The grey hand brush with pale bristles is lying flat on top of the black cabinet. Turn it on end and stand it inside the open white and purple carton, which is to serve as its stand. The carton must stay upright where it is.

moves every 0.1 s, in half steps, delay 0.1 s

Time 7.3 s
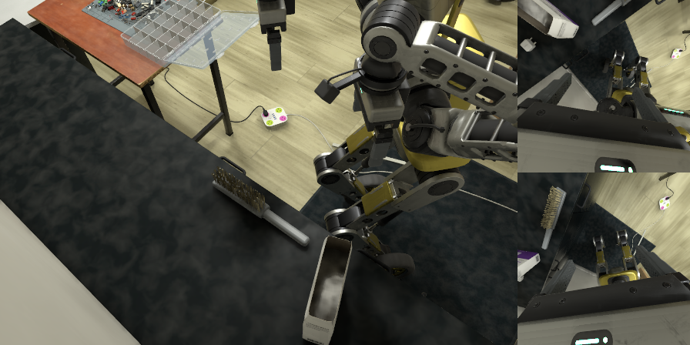C558 R496645413500600500491500600110e523601479 L535644353500600500492500600110e597610324

R500540500e502540499 L500540500e500540500
R500540500e500540500 L500540500e500540500
R500540500e500540500 L500540500e500540500
R500540500e500540500 L500540500e500540500
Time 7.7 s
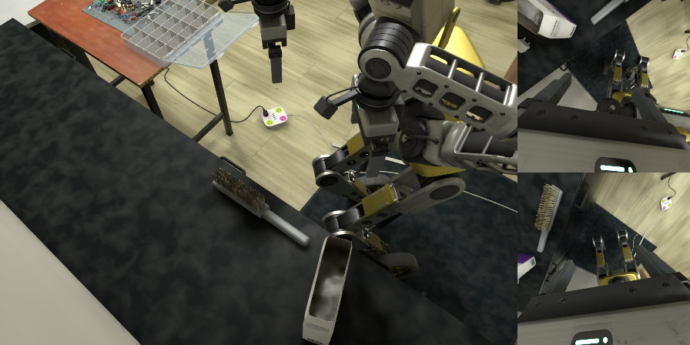C558 R496654413500600500491500600110e523610479 L535652353500600500492500600110e597619324

R500538500e500540500 L500538500e500540500
R500540500e500540500 L500540500e500540500
R500540500e500540500 L500540500e500540500
R500540500e500540500 L500540500e500540500
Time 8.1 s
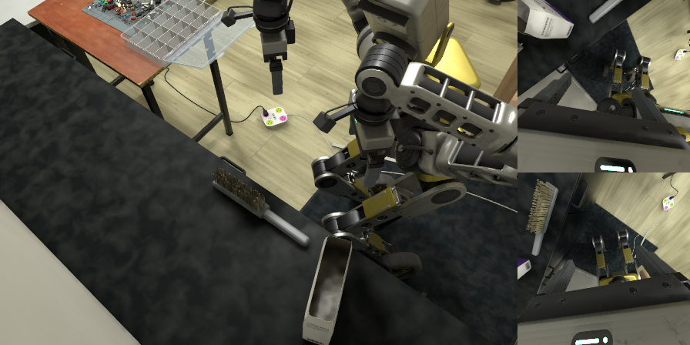C558 R496662413500600500491500600110e523618479 L535661353500600500492500600110e597628324

R500534500e502540499 L500534500e500538503
R500524500e505536496 L500524500e500534506
R500510500e503520497 L500512500
hold
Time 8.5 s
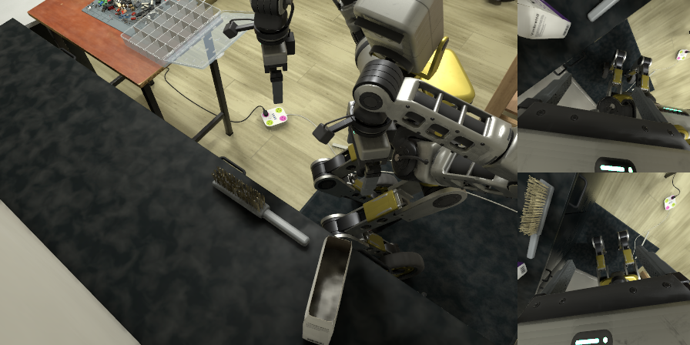C558 R496669413500600500492500600110e524627479 L535667353500600500492500600110e597636324

L500500500
hold
hold
R500502500 L489504493500496500500e488504489
L480508486500490500496e473508478
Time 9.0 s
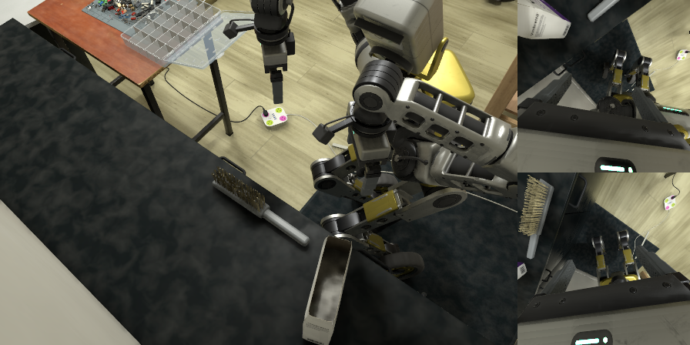C558 R496669413500600500491500600110e524627478 L535667353500600500492500600110e597636324

L476510484500480497500e471508478
L477508485500472497496e474506485
L478506487500468497500e483498496
L481508487500466497496
